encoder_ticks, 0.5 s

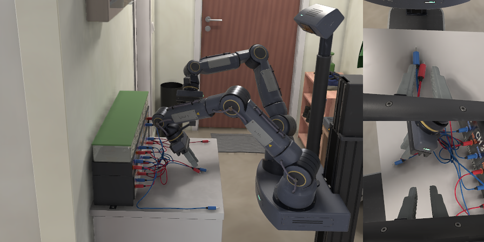R joints 32 22 50 89 -4 68 -68, 474 -127 172, 8 57 -82, 99 -13 0, 20. L joints -28 55 -11 64 2 102 -160, 442 30 49, -57 4 -82, 7 100 0, 24. Torso joints 346. Base. Camera 471 1699 858, 1 -93 -36, -100 -2 1
2413,2298,2611,3063,2006,2821,1272,20,1731,2671,1924,2780,2070,3206,229,24,346,0,0,2048

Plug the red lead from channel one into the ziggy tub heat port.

2373,2442,2681,3021,1915,3079,930,20,1732,2675,1924,2778,2072,3201,231,24,346,0,0,2048
